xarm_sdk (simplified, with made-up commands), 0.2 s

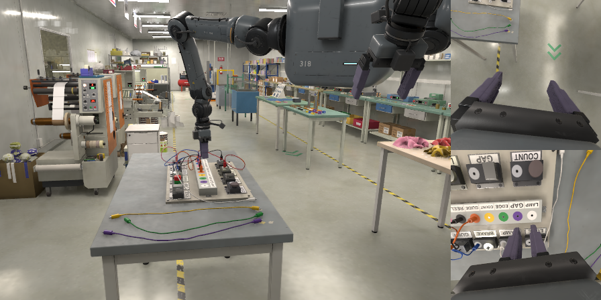R -74 -586 1007, -2 4 -100, 65 76 2, 21. L 307 182 1352, -41 -28 -87, -57 82 0, 94. Base. Camera 1130 310 1408, -81 -53 -24, -55 84 1
right.set_servo_cartesian([-74.2, -586.2, 1007.1, 179.1, -2.1, 139.4])
right.set_gripper_position(191)
left.set_servo_cartesian([307.1, 181.7, 1352.1, 179.9, -29.9, -145.0])
left.set_gripper_position(850)
base.move(0.0, 0.0, 0.0)

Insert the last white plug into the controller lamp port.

right.set_servo_cartesian([-67.7, -547.1, 1000.9, 178.9, -11.9, 138.9])
left.set_servo_cartesian([307.1, 181.8, 1352.1, 179.9, -29.9, -145.0])
